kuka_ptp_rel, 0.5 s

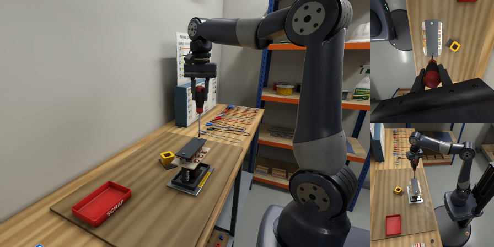R joints 26 18 66 0 96 51, 440 -182 324, 0 0 -100, 97 22 0, 33. Torso joints 480. Base. Camera 194 477 489, 39 -85 -36, -91 -42 -1

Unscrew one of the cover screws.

PTP_REL {A1 0.02, A2 0.58, A3 -0.77, A4 0.04, A5 0.51, A6 62.29}
GRIP(0.0)
